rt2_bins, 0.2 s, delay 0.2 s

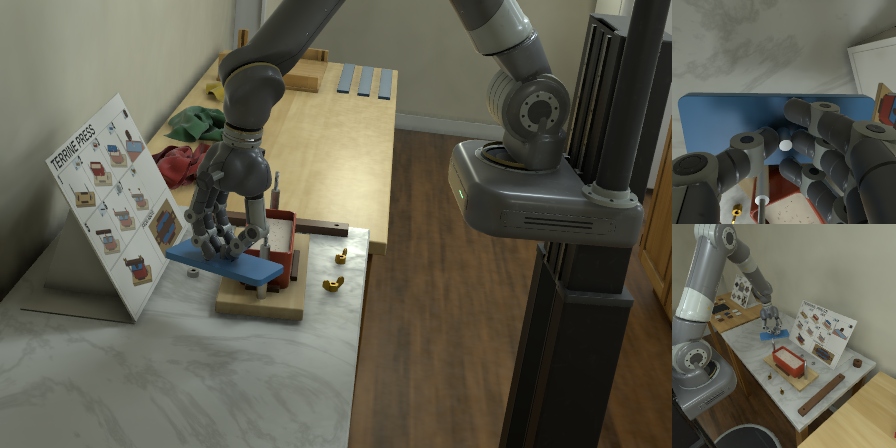R 551 175 991, 8 -4 -100, 85 -53 9, 10, tips 0 -17 175, 30 8 177, 0 16 179, -30 7 177. Base. Camera 499 1676 1654, -7 -92 -38, -99 4 11

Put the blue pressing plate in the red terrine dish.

0 124 100 145 128 128 79 255 128 128 128 128 127 128 128 128 128 128 128 128 128 128 128
